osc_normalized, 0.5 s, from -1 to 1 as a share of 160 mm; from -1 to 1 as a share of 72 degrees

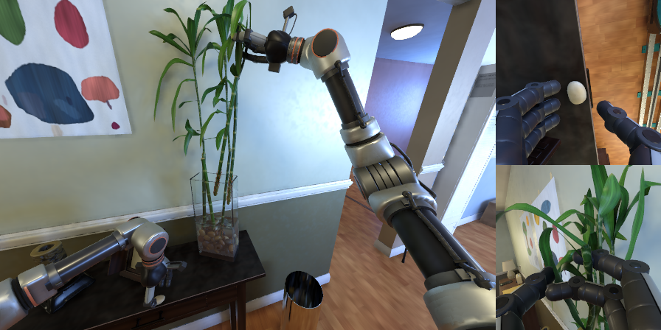R 696 -166 1588, 59 78 22, 80 -59 -8, 0, tips 0 -36 143, 23 3 137, 0 -23 114, -23 4 137. L 603 162 813, 6 9 -99, -98 20 -4, 44, tips 0 32 145, 23 -30 147, 0 -30 147, -23 -30 147. Base. Head -16 19. Camera 140 -26 1408, 91 -26 -33, -28 -96 0

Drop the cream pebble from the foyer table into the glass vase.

[0.005, 0.015, -0.084, -0.004, 0.009, 0.005, 1.00, 0.000, 0.000, 0.000, 0.000, 0.000, 0.000, 0.000, 0.000, 0.000, 0.000, 0.000, 0.000, 0.015, 0.021, -0.048, 0.000, 0.000, 0.000, 0.30, 0.000, 0.000, 0.000, 0.000, 0.000, 0.000, 0.000, 0.000, 0.000, 0.000, 0.000, 0.000, 0.000, 0.000, 0.000, 0.000, 0.000]
